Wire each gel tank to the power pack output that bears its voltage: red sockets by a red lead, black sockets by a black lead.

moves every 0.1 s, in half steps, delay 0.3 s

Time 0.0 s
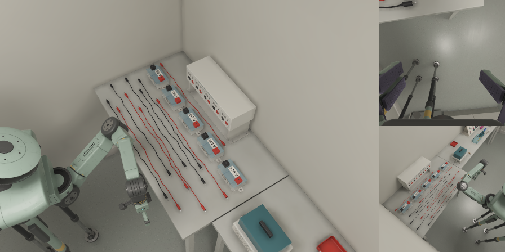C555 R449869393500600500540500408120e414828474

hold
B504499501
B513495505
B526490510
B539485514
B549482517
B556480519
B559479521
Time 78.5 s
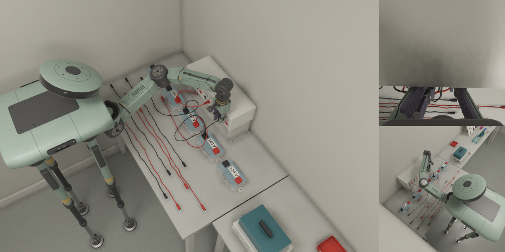C555 R538873523496600498554500416018e462834563

R417472556500480500500e421480561
R411500561500476500500e410496568
R408512564500474500500e403502568
R407514563500472500500e402506560
R407514563499470502500e398506552
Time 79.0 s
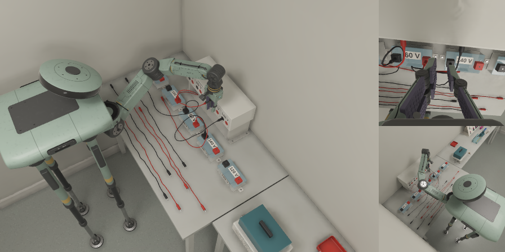C555 R526857531497600497562500422018e451826569

R408516564500470503500e399508543
R410516563500470503500e397510536
R408516562500470500500e394512529
R407514563500470500500e392514523
R408514564502468501500e392514515
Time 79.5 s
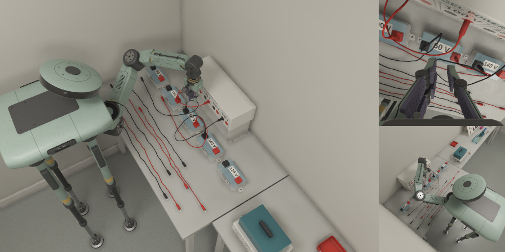C555 R501861549498600497581500441018e424827585

R412516567502468501500e395516508
R414516571500468503500e397518502
R419514574499468502500e406520496
R422516579502468501500e410520491
R425516582502468501500e412500478
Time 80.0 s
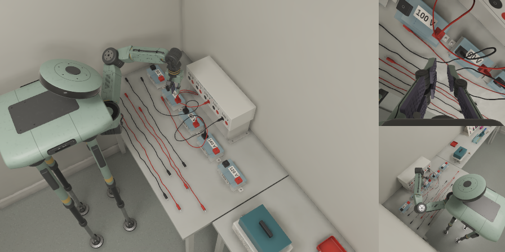C555 R477864566500600498594499466018e394831591

R427516583502468501500e416486469
R429514584502470501500e430492471
R428514586502470501500e438508477
R430514585502470501500e449516482
R429516584502470501500e453516483
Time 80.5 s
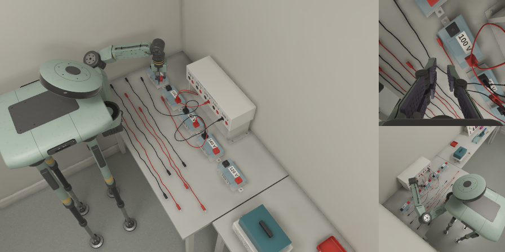C555 R457869587500600498600500495018e370833587

R429516584502472501500e460514483
R430518585502474501500e466514485
R433524582503476500500e471516489
R441540571503478500500e476520492
R453558555502480501500
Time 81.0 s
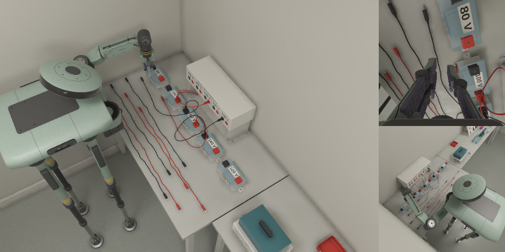C555 R438873611500600499597500523018e356836582

R472562534502486501500
R489554515
R499536502
R503518500
hold
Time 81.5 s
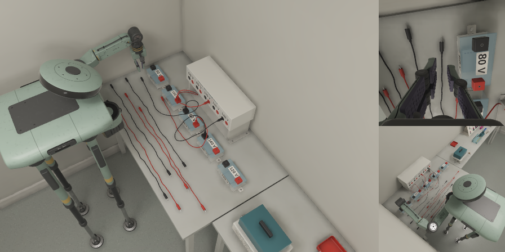C555 R424885628500600499591500541018e349843580

hold
hold
R500528500
R500560500500498500500e492526501
R500578500500496500500e492532501
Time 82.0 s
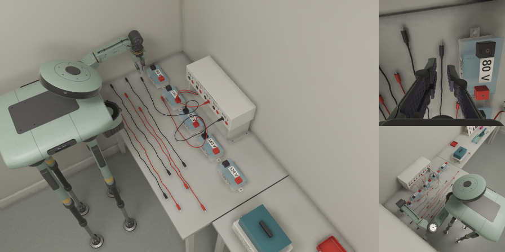C555 R424889628500600500591500542018e349846581

R498574499e494530501
R498558499e493530500
R500542500
R500530500
R500522500
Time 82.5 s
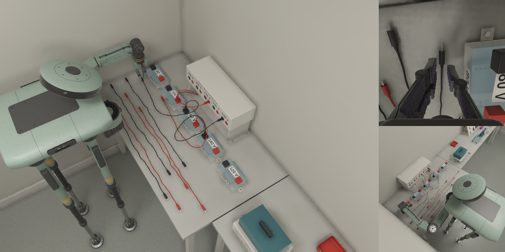C555 R424906628500600500590500543018e347852581

R500510500
hold
hold
R500500500502500501481
hold
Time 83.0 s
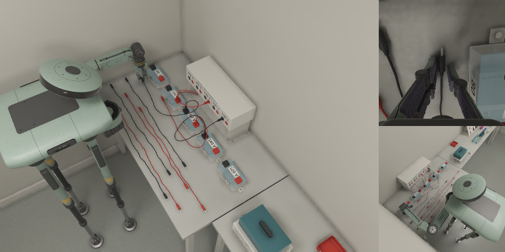C555 R424912628500600500590500543018e346857581

hold
hold
hold
hold
hold
hold
